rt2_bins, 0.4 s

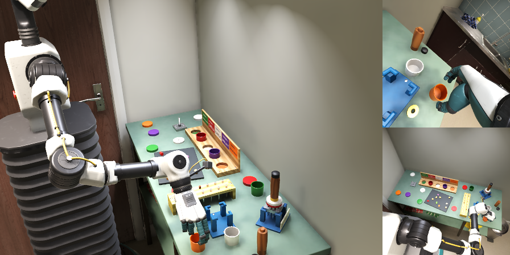R 313 -633 63, 0 0 -100, 0 -100 0, 61, tips 15 9 125, 23 85 126, 7 84 126, -10 40 66, -21 39 59. Base. Camera -25 -1441 873, 35 82 -46, 91 -41 -6

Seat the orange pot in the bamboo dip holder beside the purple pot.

0 128 127 106 126 128 130 124 128 133 128 128 123 128 128 121 128 128 128 128 128 128 128 128 128 128
